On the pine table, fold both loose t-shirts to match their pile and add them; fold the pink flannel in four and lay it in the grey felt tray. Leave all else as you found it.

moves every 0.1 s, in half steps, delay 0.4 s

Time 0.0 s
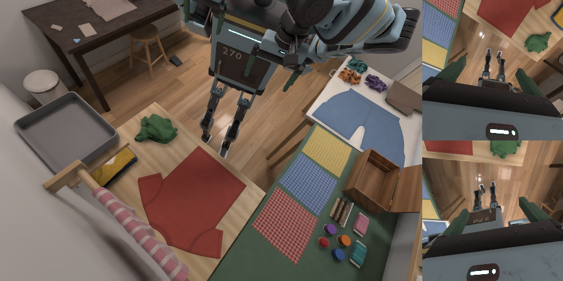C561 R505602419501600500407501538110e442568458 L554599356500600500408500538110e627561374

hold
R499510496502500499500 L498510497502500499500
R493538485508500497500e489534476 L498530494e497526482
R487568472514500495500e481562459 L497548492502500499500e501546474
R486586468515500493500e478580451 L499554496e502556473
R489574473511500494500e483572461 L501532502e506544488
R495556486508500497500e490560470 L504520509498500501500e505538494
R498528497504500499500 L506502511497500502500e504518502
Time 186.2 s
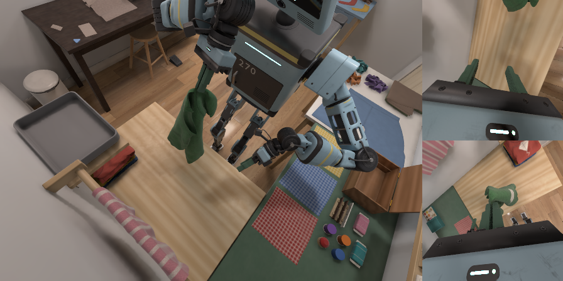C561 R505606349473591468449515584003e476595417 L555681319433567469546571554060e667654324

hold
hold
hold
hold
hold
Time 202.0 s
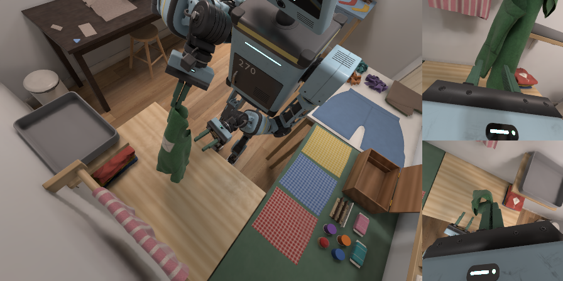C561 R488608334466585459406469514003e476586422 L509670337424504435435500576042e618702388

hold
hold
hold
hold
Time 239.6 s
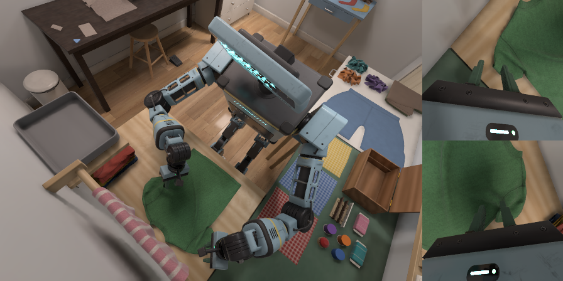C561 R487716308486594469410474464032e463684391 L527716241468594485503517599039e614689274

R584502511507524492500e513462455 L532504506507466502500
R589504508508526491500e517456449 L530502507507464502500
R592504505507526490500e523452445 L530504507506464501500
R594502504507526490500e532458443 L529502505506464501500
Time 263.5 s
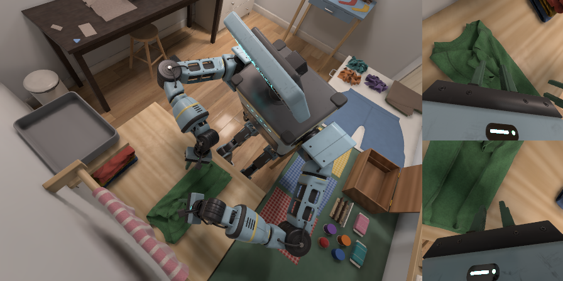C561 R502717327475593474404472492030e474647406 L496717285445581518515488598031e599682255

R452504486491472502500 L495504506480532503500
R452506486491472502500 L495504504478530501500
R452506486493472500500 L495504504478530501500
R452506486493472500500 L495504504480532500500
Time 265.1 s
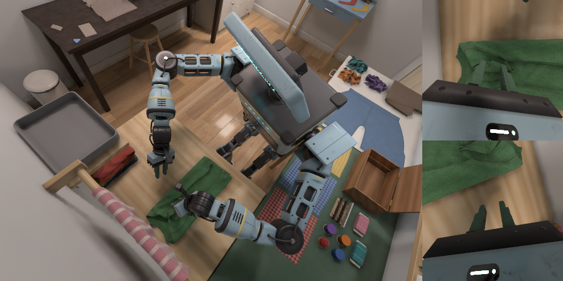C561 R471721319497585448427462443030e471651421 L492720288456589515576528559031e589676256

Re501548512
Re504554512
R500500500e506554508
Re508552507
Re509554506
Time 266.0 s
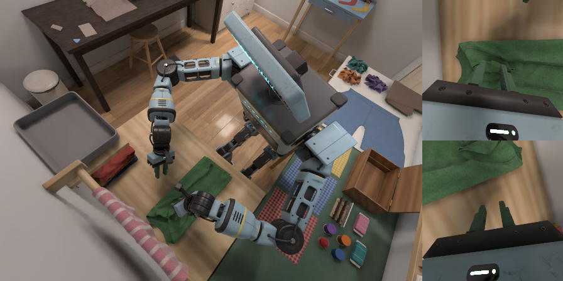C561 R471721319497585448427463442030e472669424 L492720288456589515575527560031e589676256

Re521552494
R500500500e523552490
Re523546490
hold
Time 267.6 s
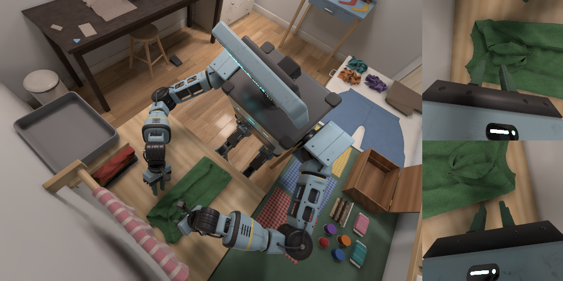C561 R472721294506585448437463432030e463688396 L498720267454589507565527571031e600676251

hold
hold
hold
hold
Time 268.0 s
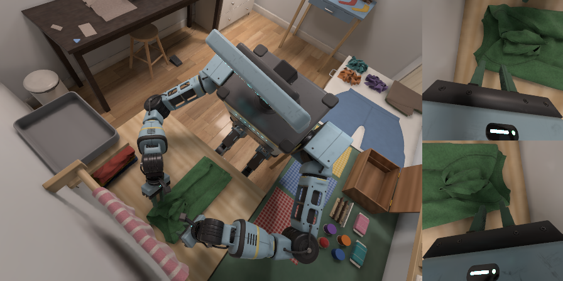C561 R473721288508585448440463429030e462688392 L500719262454589506562528573031e601676250

R494502492503500498500 L494504495502500499500
R485506481506500495500 L484510489503500498500
R481510472508500491500 L475514484505500496500
R477512467511500492500 L473516481505500496500
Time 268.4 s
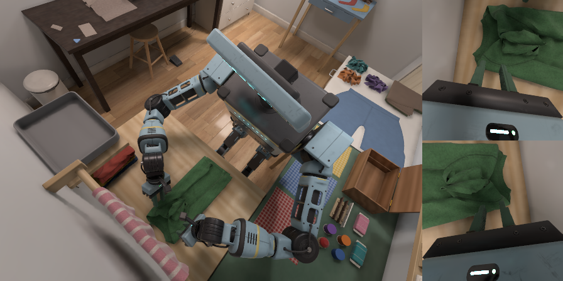C561 R473721288508585448440463430030e462688392 L500720262454589506562527573031e601676250

R475512467513500490500 L473518481505500496500
R476510468513500490500 L473518481505500496500
R479508473510500493500 L478514484505500496500
R486506478506500495500 L483510488503500498500
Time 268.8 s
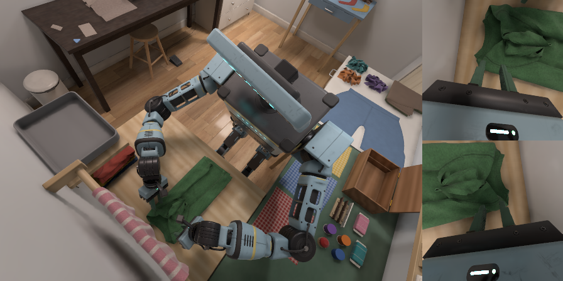C561 R470723284512587453438469428030e463687385 L496722260456589508563524574031e596676252

L491506494
R498500497502500499500
L500500500
hold
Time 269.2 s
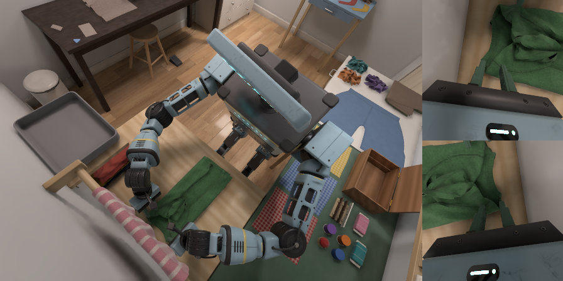C561 R466725278517590461437480425030e467683375 L491725256459590512564520575031e590677255

R500502500
R500508500505502496500 L502506499504500495500
R503516500510502493500 L502514499508500491500
R504522499511500492500 L503520500512500489500
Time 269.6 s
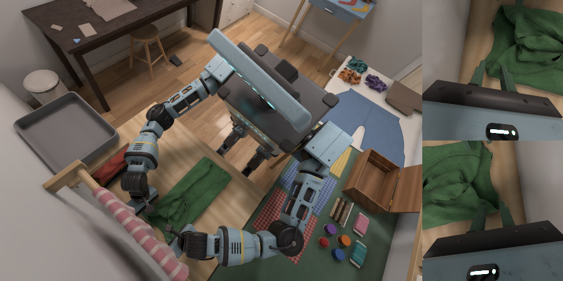C561 R465725277518590462437481425030e467683374 L490726255459590512564519575031e589677255

R503524500513500490500 L506524501512500486500
R503524500513500490500 L504522502509500488500
R502524499509500496500 L503522500507500492500
R502522499506500498500 L500522500
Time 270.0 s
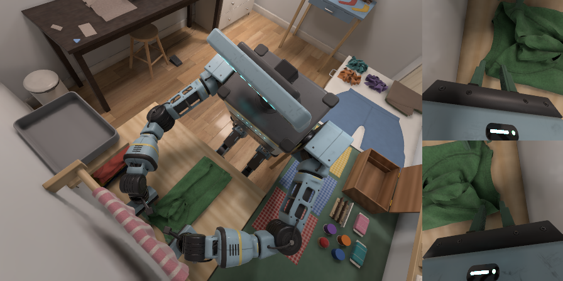C561 R465728277522592467435488425030e469682371 L491728255464592517565512575031e587677256

R500518500502500499500 L500520500
R500514500 L500516500
R498512501 L500512500
L500508500
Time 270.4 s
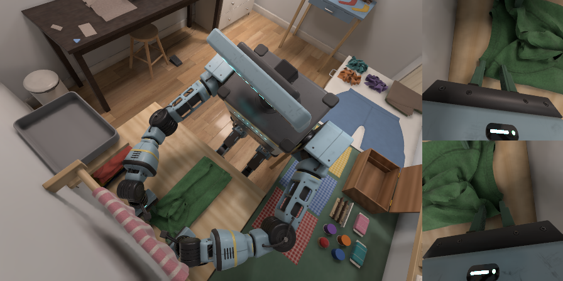C561 R466733277526593473435496424030e472681366 L491733255469593522565504576031e583678259

R500504500
R500504500500500500495 L500508500499500498495
hold
R501504502
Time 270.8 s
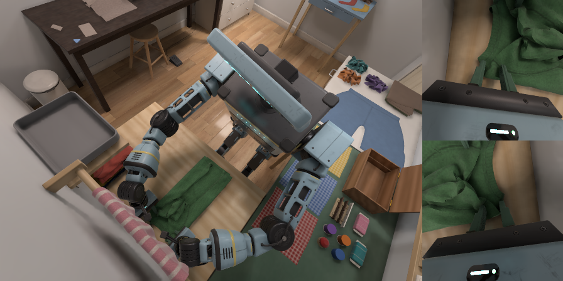C561 R466735277527593473435496424030e473682366 L491735255469593522565504576031e583679259

L500506500
R500504500500500500495 L500506500500500500494
R501504502 L501508502
R502504503500500500495 L502506503500498500495
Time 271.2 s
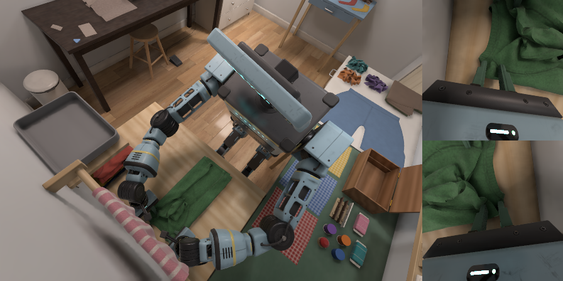C561 R466735277527593473435496424024e473682366 L491735255470593522565504576027e583679259

R504504505 L505506504
R504504505501500502495 L505506504500500500494
R504504505 L506506505
R504504505500500500497 L505506504500500500497
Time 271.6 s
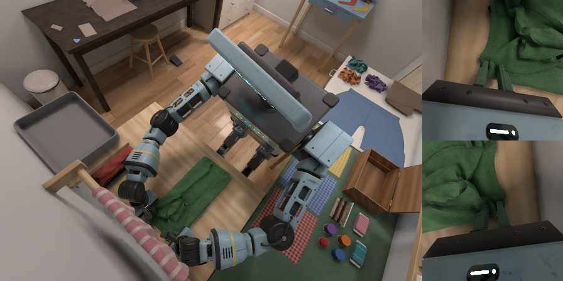C561 R466735277527592473435496424015e472683367 L492735256469593522565503576016e583679259

R505504506 L505506504
L505506506
R501502504
L504506502
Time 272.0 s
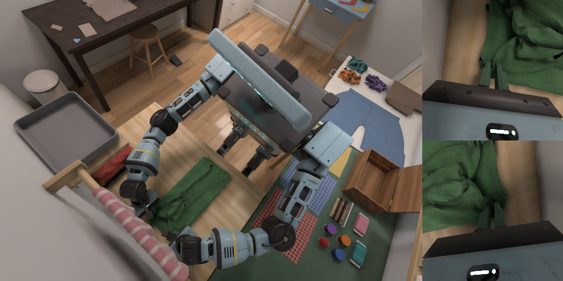C561 R467735278526593473435496424005e472684368 L493735257469593522565503576007e585680258

R501504502
hold
hold
R501490502497500502500 L502494503495500504500
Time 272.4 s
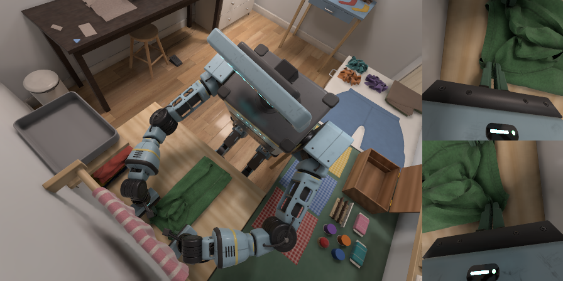C561 R468735279526593473435496424005e471684369 L493735257469592522565504576007e586680258

R502476503492500509500 L505480504490500507500e522488483
R504464505487500512495 L505466504486500511500
R508458507484500515500 L505456504484500515495
R511454514482500516500e472500549 L510452510482500516500
R517450519479500516500 L516448518481500517500
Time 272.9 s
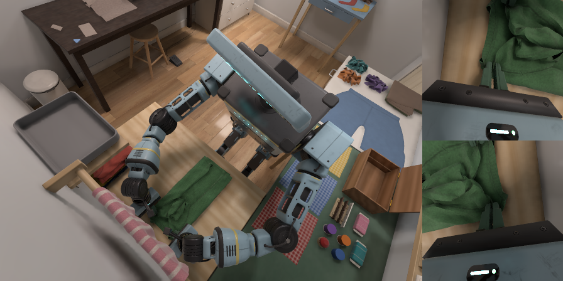C561 R468733279523592470435492424004e470685372 L494733258467592519565508576006e588679256

R522448526478500517500 L522448526479500519500
R527450529481500517500 L526452528479500519500
R530458533482500516500 L529458531482500516500
R530464533485498514500 L529464531484500512500
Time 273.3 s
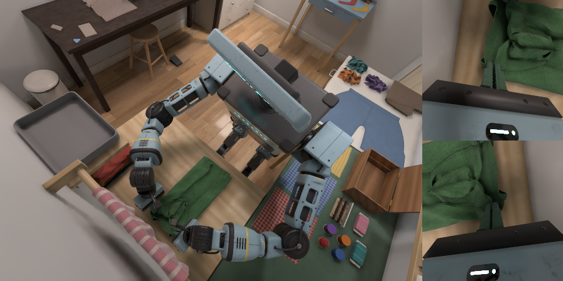C561 R470723282513590458437474427002e464685382 L496723260456590506563526574004e596676252

R528470534486498511500 L528468534486500511500
R528474534487500510500 L528472534488500511500
R526478528489500508500 L525478529490500510500
R520482520493500508500 L519484521492500506500
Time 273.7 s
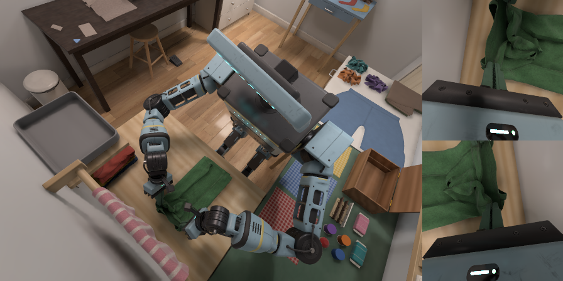C561 R476714289502584445442457431002e460686392 L502714267446584494558543569004e605675249

R510492513 L511492512
hold
hold
hold
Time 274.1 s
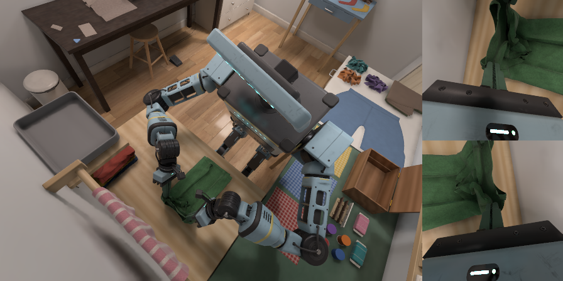C561 R481708295497579439445447435002e459687399 L507708273440579487555553565004e609675248

hold
hold
L500500500498500501500
B495500500
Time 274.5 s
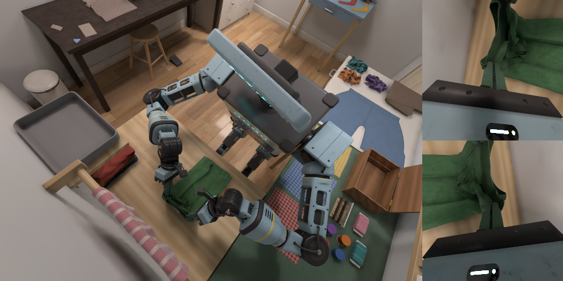C561 R482708296497579439445447435002e459687399 L507708274440579487555553565004e609675248

B484499500
R504498502498500501500 B470498499
B457497499
R504496505 B446496499
B441496500
B441496500
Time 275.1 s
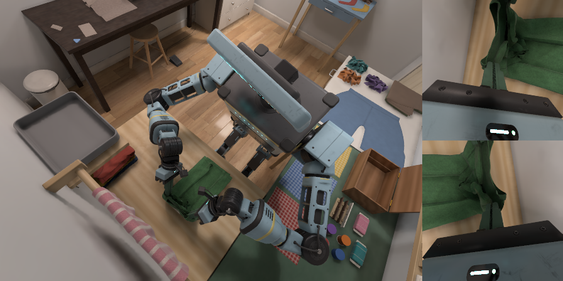C561 R484709298497579439445448435002e463687404 L510709276440579487555553565004e613675253

B445496499
B453497499
B465498500
B480498500
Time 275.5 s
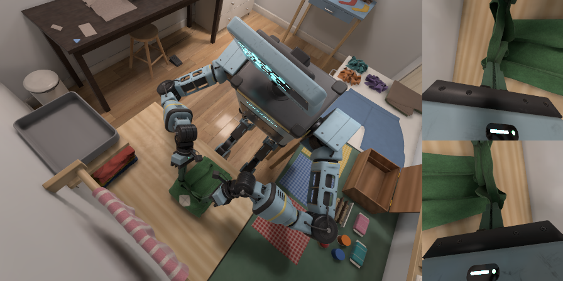C561 R500708317496579438445447436002e479687423 L525708295439578487555553564004e629675271

hold
hold
hold
hold
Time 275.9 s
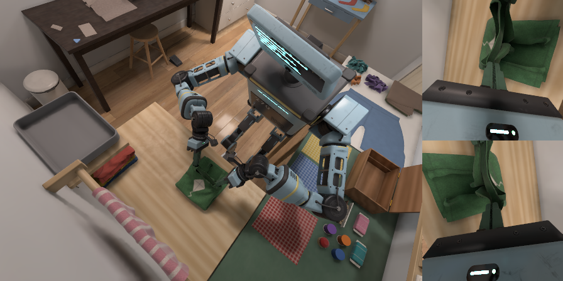C561 R512708332496578438445446436002e489687435 L538708310439578486555554564004e639675284

hold
hold
hold
hold
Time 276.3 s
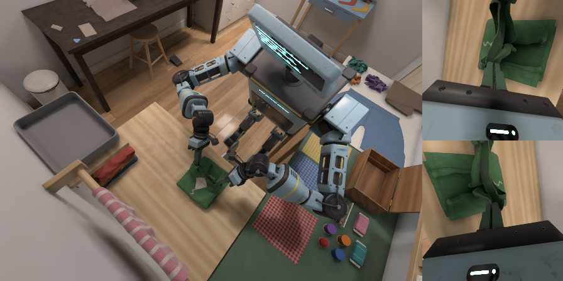C561 R511708331496579438445447436002e489687435 L537708309440579487555553564004e638675283

hold
R511516512495500504500 L513516510495500504500
R523532520490500507500 L523534520490500507500
R531544527487500510500 L529544528488500511500
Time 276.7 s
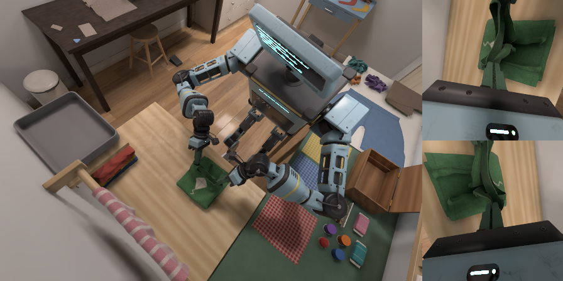C561 R511708331496579438445447436002e489687435 L537708309440579487555553564004e638675283

R529546528486500511500 L531546527488500511500
R525548523488500511500 L525548523488500511500
R519546518492500509500 L519546518489500508500
R517546515492500506500 L518546517490500507500
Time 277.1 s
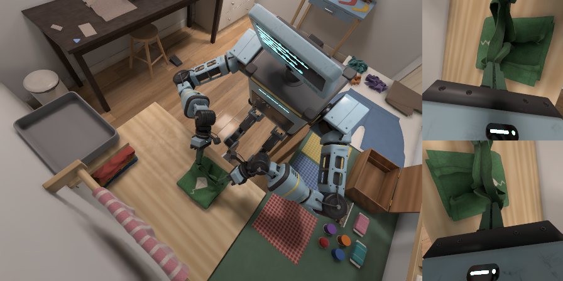C561 R515713334493576435447442438002e491692441 L540713313437576483553558562003e642680285

R515542513492500506500 L515544513492500506500
R511536512492500506500 L513538510494500505500
R509528508494500505500 L508528507495500504500
R504516505 L504516505
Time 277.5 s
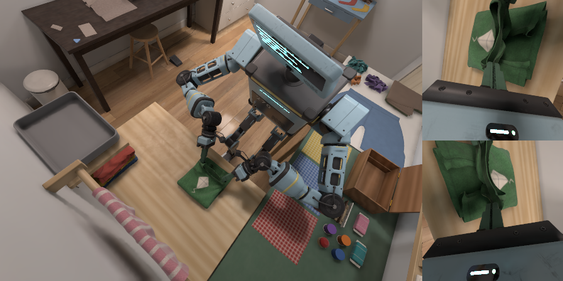C561 R520723339488570429451434443002e495699448 L545723317431569477549567557003e647688288

hold
hold
hold
hold
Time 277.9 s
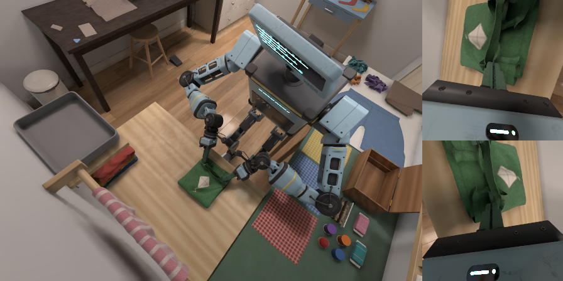C561 R522730342486565426454429446002e497703452 L548730320429566475547570554003e649692290

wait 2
R505500504497500502500 L505500504497500502500
R508500507495500506510 L510500507495500506510
R506498508496500505507 L509498506496500505506
R504496505498500501510 L505498504498500501506
L501498502e495494496
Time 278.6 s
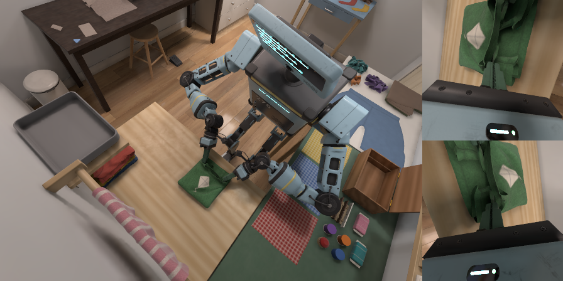C561 R522730342486565426454429447002e498703452 L547730320429566475546571554003e650693290

R501498502 L500498503
hold
R500498503 L503498500
R501498512 L512496503
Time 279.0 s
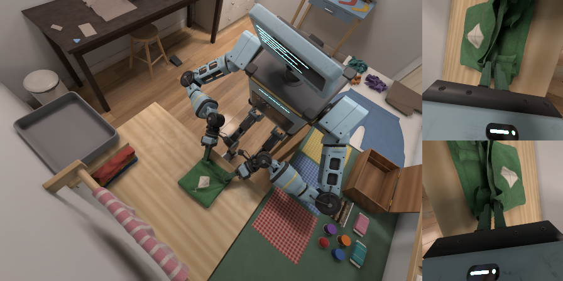C561 R523730343484563424456427448016e498704454 L549730321427563473545573552016e651693290

R504496525502500499500 L525496506
R503494538 L536494508502500499500
R500492543503500498503 L544492504503500498503
R494488542505500496503 L542488498505500496503
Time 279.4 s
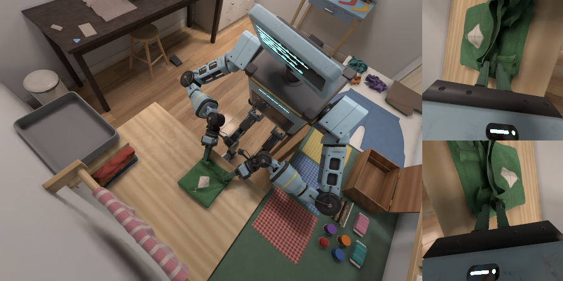C561 R523729344484563424456427448016e498703455 L550729321428563473545573552016e651693290

R488484537508500494500 L538486491507500492504
R484482535510500490500 L536480488508500491500
R481480532510500490503 L535478486511500492506
R483480528511500492500 L529482488511500492500
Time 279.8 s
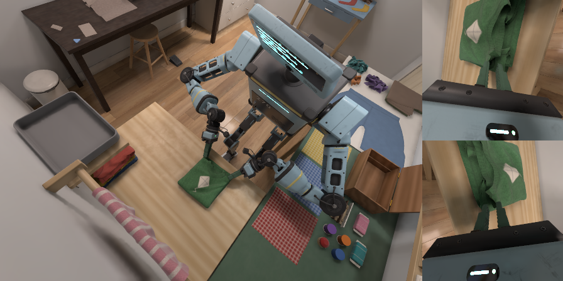C561 R523728352485565425455428447019e496700462 L558728322428565474545572553016e658691289

R489486521510500493500 L522486489508500491500
R493492510 L511492494
L503496498502500499500
hold
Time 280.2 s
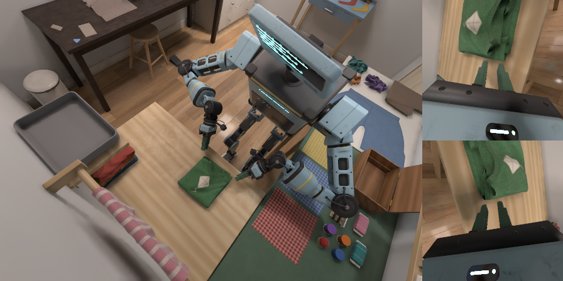C561 R520723359489570430450435442022e492693467 L565723320432571479549565558022e665684287

hold
R500500500 L500500500
R500488500e501490502 L500490500e504504509
R499470498e510482503 L499470498e512504519
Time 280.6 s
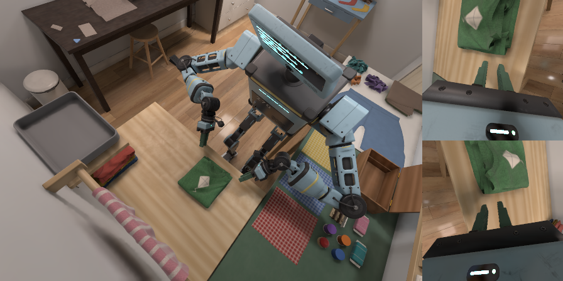C561 R519722361491573432449438440022e492691468 L568722319434573481551562560022e667682286

R499454498498500501500e514474505 L499454498498500501500e514494525
R499446498e514468505 L499446498e511488524
R500444500e511464502 L499444498e510484523
R500452500e512464503 L500452500e510480523
R500464500e515466506 L501464502e512480526
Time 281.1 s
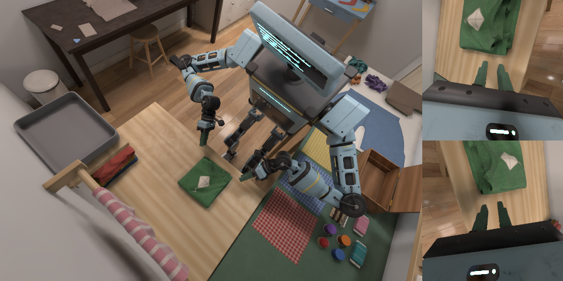C561 R518717361491573432449438441022e493687468 L567717319434573481551562560022e669682289

R501482502502500499500e519472508 Le515488529
R501500502e515490506 L503500500502498499500
R501506502e505502504 Le504508509
Re500506500
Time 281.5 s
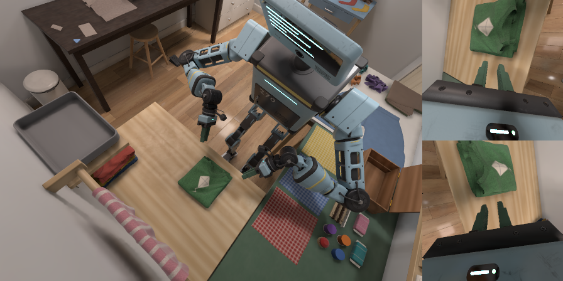C561 R518706361491572432449438441022e496680469 L567706319434573481551562559022e671677294

hold
hold
B500499500
L500500500 B498495502
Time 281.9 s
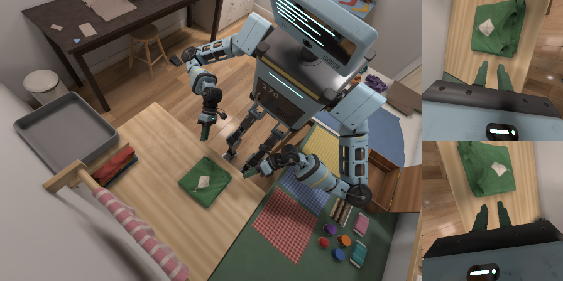C561 R519706361491573432449438440022e498679470 L568706319435573481551561560022e672678297

R500500500 B496489504
B493482507
B490476509
B488472511
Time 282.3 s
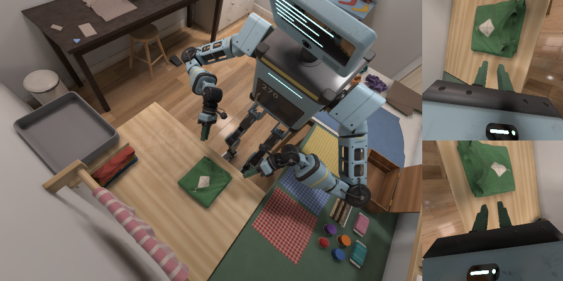C561 R518705361491573432449438440022e497679470 L568705319435573481551561560022e672678298

B487468512
B486466513
B486465513
B486466513
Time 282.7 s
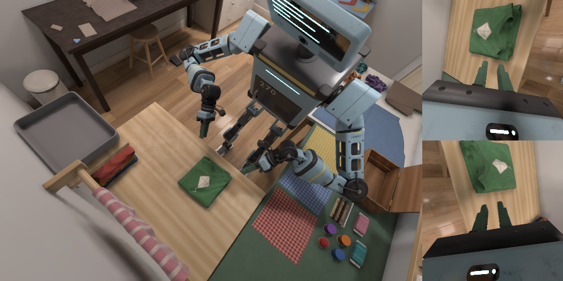C561 R516705367493573432450438439022e492679477 L566705326435573479550561561022e671678309

B487467512
B488470511
B490475509
B492480508
